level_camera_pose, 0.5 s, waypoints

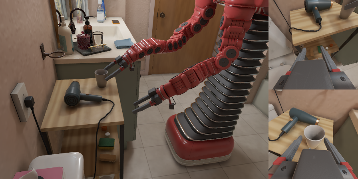R -145 502 945, -78 51 -36, -42 -1 91, 80. L 31 556 725, -79 62 6, 8 0 100, 52. Camera 1370, 2 53 85, 100 -4 0
R464626486422551464458499591080 L508639431421562506508500600052

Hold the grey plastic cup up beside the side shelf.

R458629484422550463457499590080 L508639431421561506508500600052
